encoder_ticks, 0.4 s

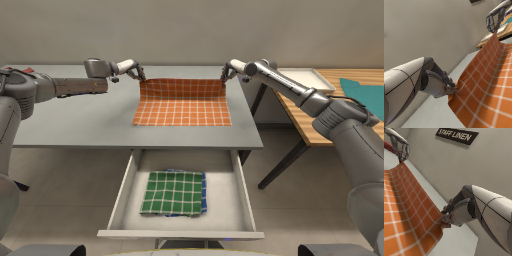R joints 62 44 -52 70 85 -26 -14, 884 -182 936, 38 32 -87, 67 55 50, 0, tips 17 42 136, 27 55 136, 6 54 137, -11 51 131. L joints 79 53 -108 56 34 26 68, 885 281 935, 38 -32 -87, -67 55 -50, 0, tips 17 -43 135, 27 -55 136, 6 -55 136, -11 -52 132. Torso joints 667. Base. Head 0 49. Camera 137 0 1363, 66 0 -75, 0 -100 0
2755,2550,1455,2849,3019,1747,1890,0,17,42,136,27,55,136,6,54,137,-11,51,131,2943,2648,824,2681,2431,2347,2826,0,17,-43,135,27,-55,136,6,-55,136,-11,-52,132,667,0,0,2048,2047,2601

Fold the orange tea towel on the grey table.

2756,2545,1446,2843,2987,1756,1920,0,20,64,127,23,43,131,6,46,133,-11,52,131,2939,2644,831,2678,2433,2332,2821,0,20,-64,128,22,-42,131,6,-48,132,-11,-52,132,667,0,0,2048,2048,2601
